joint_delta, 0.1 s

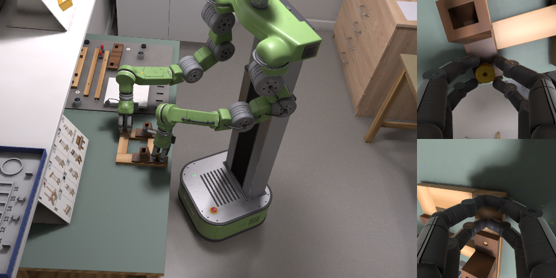R joints -1 -12 58 61 162 117 -98, 539 -100 33, 18 37 -91, -40 -82 -41, 0, tips 18 -7 145, 18 6 144, -18 6 144, -18 -7 146. L joints -14 -34 87 54 135 128 -164, 456 101 55, 8 -4 -100, -67 -74 -3, 18, tips 18 17 147, 18 -17 147, -18 -20 147, -18 17 147. Torso joints 676. Base. Camera 945 1208 1579, -36 -55 -76, -89 44 10

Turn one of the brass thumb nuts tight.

R500501497498502496502501t500502500i500501500m500499500r500504498 L506510489503500508550499t500499500i500500500m500503500r500500500 B500500500
